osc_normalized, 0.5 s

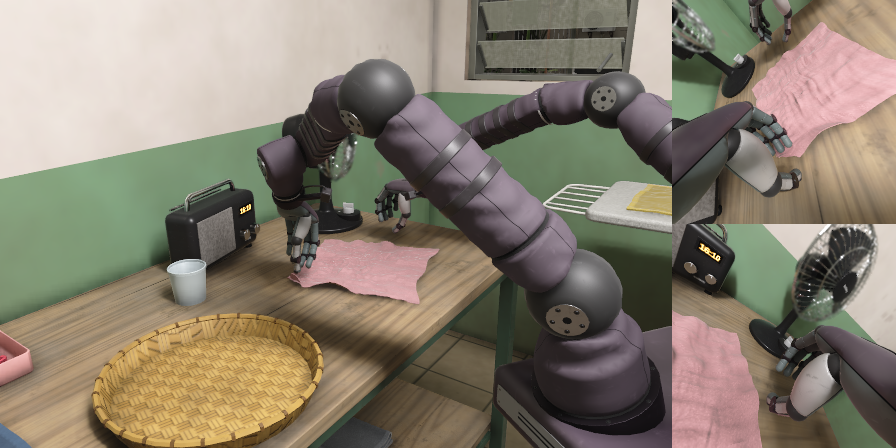R 774 149 883, 37 14 -92, 86 31 40, 34, tips 15 17 139, 21 66 141, 4 66 140, -12 67 136, -27 70 121. L 594 426 883, -11 14 -98, -80 58 17, 34, tips 15 -17 139, 21 -66 140, 4 -66 141, -13 -67 136, -28 -70 121. Camera -461 670 1339, 90 -28 -32, -30 -95 -3

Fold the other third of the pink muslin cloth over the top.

[-0.059, 0.118, 0.094, 0.164, -0.112, 0.342, 0.40, 0.000, 0.000, 0.000, 0.000, 0.000, 0.000, 0.000, 0.000, 0.000, 0.000, 0.000, 0.000, 0.000, 0.000, 0.000, -0.111, -0.257, 0.011, -0.004, -0.062, 0.514, 0.40, 0.000, 0.000, 0.000, 0.000, 0.000, 0.000, 0.000, 0.000, 0.000, 0.000, 0.000, 0.000, 0.000, 0.000, 0.000]
